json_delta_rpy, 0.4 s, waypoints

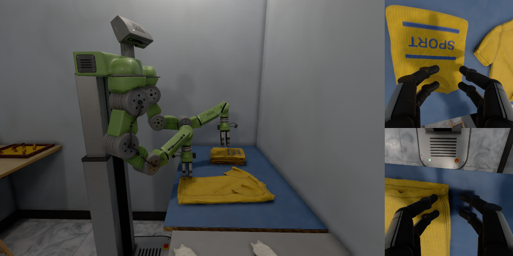R 295 86 21, 1 -5 -100, -6 100 -5, 41, tips 18 -29 146, 18 29 146, -18 28 146, -18 -28 146. L 557 316 130, 2 -21 -98, -8 -98 20, 38, tips 18 27 146, 18 -26 147, -18 -27 147, -18 27 147. Base. Camera 314 -956 563, 1 97 -24, 100 -2 -1

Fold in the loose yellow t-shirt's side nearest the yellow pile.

{"right": {"position": {"x": -0.2, "y": -0.2, "z": -4.5}, "rotation": {"roll": -0.1, "pitch": 0.1, "yaw": 0.0}, "grip": 0.31, "thumb": {"thumb_x": 0.0, "thumb_y": 0.2, "thumb_z": 0.0}, "index": {"index_x": 0.0, "index_y": -2.0, "index_z": 0.0}, "middle": {"middle_x": 0.0, "middle_y": -2.0, "middle_z": 0.0}, "ring": {"ring_x": 0.0, "ring_y": 2.0, "ring_z": 0.0}}, "left": {"position": {"x": 0.1, "y": 0.0, "z": -0.1}, "thumb": {"thumb_x": 0.0, "thumb_y": 0.1, "thumb_z": 0.0}, "index": {"index_x": 0.0, "index_y": -0.3, "index_z": 0.1}, "middle": {"middle_x": 0.0, "middle_y": -0.3, "middle_z": -0.2}, "ring": {"ring_x": 0.0, "ring_y": -0.1, "ring_z": 0.1}}, "base": {"forward": 0.0, "left": 0.1, "turn_left": 0.0}}
